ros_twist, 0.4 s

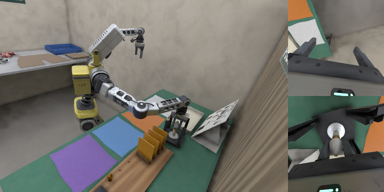R 500 -489 940, 0 0 -100, -60 80 0, 32. L 452 190 1242, 0 0 -100, 0 100 0, 110. Base. Camera -99 -1059 1596, 41 76 -50, 91 -41 13

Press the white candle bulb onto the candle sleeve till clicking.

right_twist: {linear: {x: 0.000, y: 0.000, z: -0.020}, angular: {x: 0.00, y: 0.00, z: 0.00}}
right_gripper: {position: 0.022}
left_twist: {linear: {x: 0.000, y: 0.000, z: 0.000}, angular: {x: 0.00, y: 0.00, z: 0.00}}
left_gripper: {position: 0.110}
cmd_vel: {linear: {x: 0.000, y: 0.000}, angular: {z: 0.000}}
